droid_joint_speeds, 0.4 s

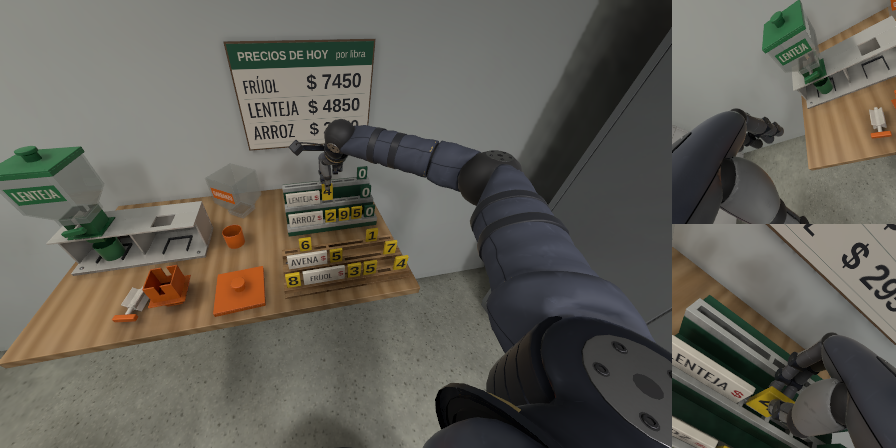R joints 90 48 -90 74 -119 64 -128, 702 -355 936, 2 -1 -100, 95 -32 3, 3, tips 15 39 124, 23 57 125, 6 56 125, -10 42 56, -22 42 51. L joints -11 120 31 107 104 -65 33, 498 354 1146, 0 0 -100, -100 0 0, 96, tips 15 12 123, 21 -106 124, 4 -106 125, -13 -107 122, -28 -104 102. Torso joints 626. Base. Head -31 41. Camera 123 -43 1346, 65 -39 -65, -51 -86 0

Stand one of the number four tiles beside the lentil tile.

[-0.04, 0.02, 0.00, 0.01, 0.01, -0.07, -0.05, 1.00, 0.000, 0.000, 0.000, 0.000, 0.000, 0.000, 0.000, 0.000, 0.000, 0.000, 0.000, 0.000, 0.000, 0.000, 0.000, 0.00, 0.00, 0.00, 0.00, 0.00, 0.00, 0.00, 0.00, 0.000, 0.000, 0.000, 0.000, 0.000, 0.000, 0.000, 0.000, 0.000, 0.000, 0.000, 0.000, 0.000, 0.000, 0.000, 0.000, 0.000, 0.000, 0.000, 0.00, 0.00]
